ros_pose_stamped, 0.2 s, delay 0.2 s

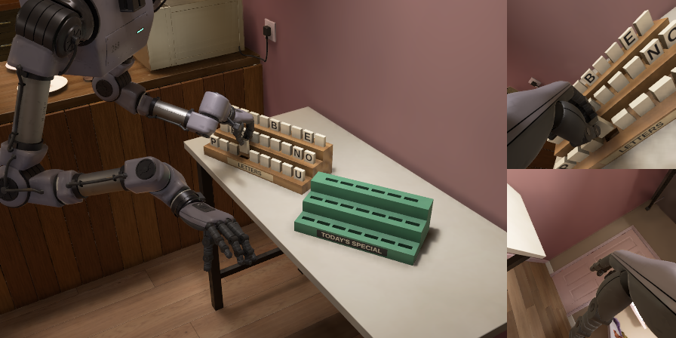R 422 -327 214, 38 -48 -79, 86 -13 49, 96, tips 15 -12 123, 26 105 124, 5 106 125, -16 106 122, -40 102 103. L 224 380 101, -6 20 -98, -40 -90 -15, 8, tips 15 -36 124, 21 -58 125, 5 -58 125, -11 -40 59, -27 -38 54. Base. Camera 756 -1142 965, -27 81 -52, 96 29 -4
right_pose: {position: {x: 0.4221, y: -0.3266, z: 0.2138}, orientation: {x: 0.751, y: 0.575, z: 0.006, w: 0.324}}
right_gripper: {position: 0.0960}
right_thumb: {thumb_x: 0.0150, thumb_y: -0.0121, thumb_z: 0.1231}
right_index: {index_x: 0.0259, index_y: 0.1054, index_z: 0.1244}
right_middle: {middle_x: 0.0050, middle_y: 0.1063, middle_z: 0.1253}
right_ring: {ring_x: -0.0161, ring_y: 0.1062, ring_z: 0.1217}
right_little: {little_x: -0.0397, little_y: 0.1020, little_z: 0.1032}
left_pose: {position: {x: 0.2243, y: 0.3802, z: 0.1012}, orientation: {x: -0.974, y: 0.202, z: 0.052, w: 0.090}}
left_gripper: {position: 0.0077}
left_thumb: {thumb_x: 0.0151, thumb_y: -0.0357, thumb_z: 0.1240}
left_index: {index_x: 0.0215, index_y: -0.0584, index_z: 0.1251}
left_middle: {middle_x: 0.0050, middle_y: -0.0584, middle_z: 0.1248}
left_ring: {ring_x: -0.0115, ring_y: -0.0401, ring_z: 0.0591}
left_little: {little_x: -0.0271, little_y: -0.0376, little_z: 0.0541}
base: {forward: 0.0000, left: 0.0000, turn_left: 0.000}

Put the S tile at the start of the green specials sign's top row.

right_pose: {position: {x: 0.4219, y: -0.3265, z: 0.2138}, orientation: {x: 0.751, y: 0.575, z: 0.006, w: 0.324}}
left_pose: {position: {x: 0.2585, y: 0.3590, z: 0.1622}, orientation: {x: -0.926, y: 0.365, z: 0.043, w: 0.088}}
left_gripper: {position: 0.0000}
left_thumb: {thumb_x: 0.0161, thumb_y: -0.0453, thumb_z: 0.1211}
left_index: {index_x: 0.0215, index_y: -0.0537, index_z: 0.1236}
left_middle: {middle_x: 0.0050, middle_y: -0.0549, middle_z: 0.1235}
left_ring: {ring_x: -0.0114, ring_y: -0.0411, ring_z: 0.0568}
left_little: {little_x: -0.0273, little_y: -0.0394, little_z: 0.0508}
